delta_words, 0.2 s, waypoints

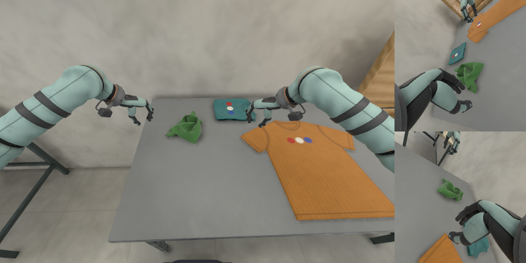R 206 355 383, 0 100 1, -75 0 66, 26, tips 13 20 104, 18 59 106, 3 59 105. L -193 355 394, 0 100 0, -78 0 -62, 27, tips 13 -20 104, 18 -58 105, 3 -59 106. Base. Head 0 35. Camera 507, 0 72 69, 100 0 0

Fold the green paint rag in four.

R left 1 open 1t500500500i500500499m500500501 L right 1 down 4 away 2 ccw 1 open 1t500500500i500500500m500500500 B500500500 E501500
